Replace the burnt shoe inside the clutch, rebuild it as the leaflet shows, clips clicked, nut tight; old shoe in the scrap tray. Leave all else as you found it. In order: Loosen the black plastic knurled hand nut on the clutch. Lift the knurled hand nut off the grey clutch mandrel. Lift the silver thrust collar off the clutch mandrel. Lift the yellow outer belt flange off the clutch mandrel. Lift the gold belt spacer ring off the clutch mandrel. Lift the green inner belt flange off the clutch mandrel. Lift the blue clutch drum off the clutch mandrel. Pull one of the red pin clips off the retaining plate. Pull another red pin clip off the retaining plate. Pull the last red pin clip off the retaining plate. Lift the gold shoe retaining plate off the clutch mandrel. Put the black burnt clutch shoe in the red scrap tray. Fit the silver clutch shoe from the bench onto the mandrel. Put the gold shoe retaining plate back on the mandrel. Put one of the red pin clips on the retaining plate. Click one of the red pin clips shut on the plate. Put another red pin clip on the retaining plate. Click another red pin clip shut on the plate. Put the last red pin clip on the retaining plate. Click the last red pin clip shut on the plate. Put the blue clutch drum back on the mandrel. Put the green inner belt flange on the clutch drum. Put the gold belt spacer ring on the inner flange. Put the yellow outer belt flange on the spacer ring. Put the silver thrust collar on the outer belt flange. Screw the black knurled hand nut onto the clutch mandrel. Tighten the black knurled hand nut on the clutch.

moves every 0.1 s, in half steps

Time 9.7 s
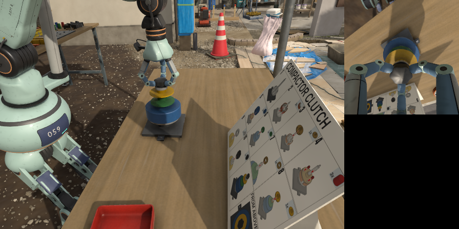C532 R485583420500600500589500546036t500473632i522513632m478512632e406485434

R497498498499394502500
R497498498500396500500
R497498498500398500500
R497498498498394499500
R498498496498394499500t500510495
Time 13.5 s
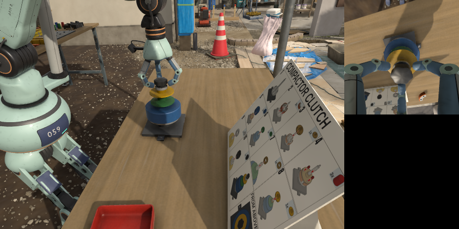C532 R484583420500600500585500553052t500466635i529517635m471517635e406484434

R500500500502604501500
R500500500502602501500
R500502500501604498500
R500500500501604498500
R500500500500606500500
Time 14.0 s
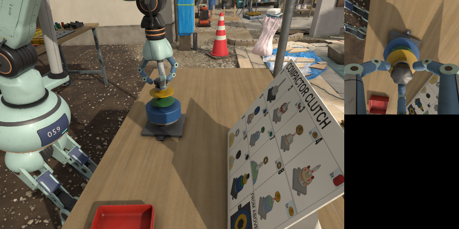C532 R484583420500600500591500459052t500466635i529517635m471517635e406484434

R500500500500604500500
R500500500500604500500
R500500500501604498500
R500500500501606498500
R500500500501604498500
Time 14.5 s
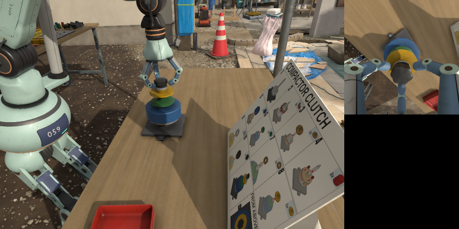C532 R484583420500600500527500404052t500466635i529517635m471517635e406484434

R500500500500604500500
R500500500502604501500
R500500500501604498500
R500500500500606500500
R500500500500582500500
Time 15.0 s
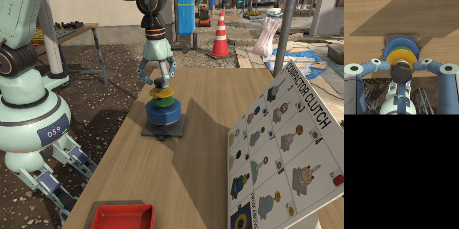C532 R484583420500600500428500431052t500466635i529517635m471517635e406485434

R500500500500538500500
hold
hold
R500500500500500500500
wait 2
Rt500505498i491495498m504497498
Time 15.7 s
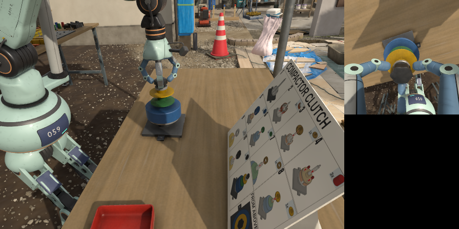C532 R484583420500600500417500444052t500466635i529517635m471517635e406484434

hold
Ri497498498
Ri498499498m503498499
Rt500501500i499499499m505497500
Rt500498501
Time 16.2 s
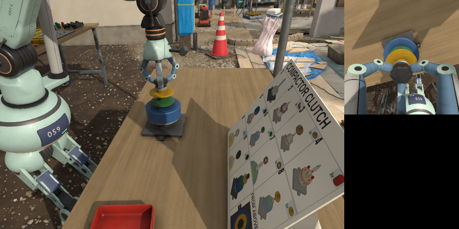C532 R484583420500600500417500444040t500471633i524514633m477513633e406485434

Rt500502499i493496496m506497496
Rt500506497i487493492m511494492
R502500501500492500500t500508496i485492491m513493491
R502498501500476500500t500508496i484491490m513493491
R502496501500450500500t500509496i484490489m515492490
R502496501500422500500t500510496i483490489m516492490
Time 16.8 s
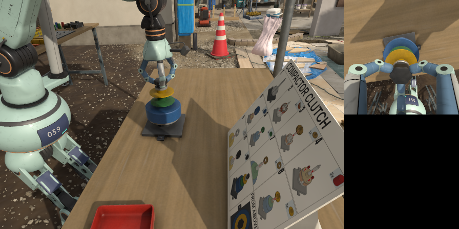C532 R484583420500600500429500429036t500472632i522513632m478512631e406485434

R502496501500402500500
R501496503498394499500
R501496503498394499500
R501496503499394502500
R499498502499394502500
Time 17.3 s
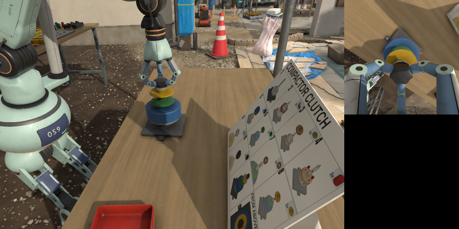C532 R484583420500600500515500401036t500473632i522513632m478512632e406485434

R499498502500394500500
R499498502500396500500
R499498502497394501500
R499498502497392501500
R497498501500394500500
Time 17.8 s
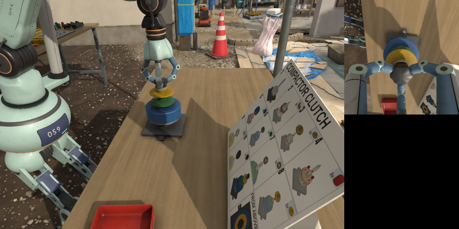C532 R485583420500600500591500458036t500473632i522513632m478512632e406485434

R497498501500396500500
R497498501498392499500
R497498501498394499500
R497498501499394502500
R497498501499394502500
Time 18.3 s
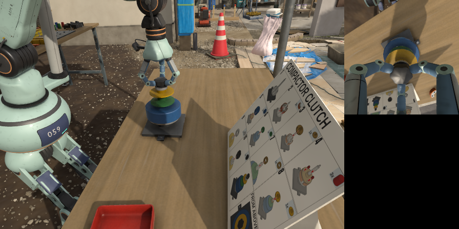C532 R485583420500600500586500552036t500473632i522513632m478512632e406485434

R497498501500394500500
R498498499498394499500t500509496m517493490
R498498499498394499500
R498498499500394500500
R498498499500396500500
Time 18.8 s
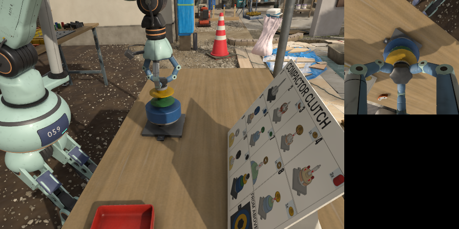C532 R484583420500600500504500600036t500473632i522513632m478512632e406485434

R498498499500396500500
R498498499500394500500
R499498497500396500500t500508496i484490490m516493491
R499498497498396499500
R501500498498418499500
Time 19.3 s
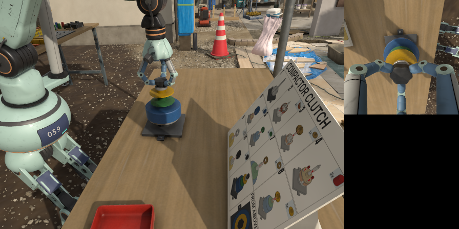C532 R484583420500600500420500560036t500473632i522513632m478512632e406484434

R501500498500458500500
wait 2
Rt500506497i488493493m512495493
Rt500502499i495497498m505498498
Rt500499500i501500500m499500500
Rt500497500i502501500m498501500
R500500500t500495501i504502500m496502500
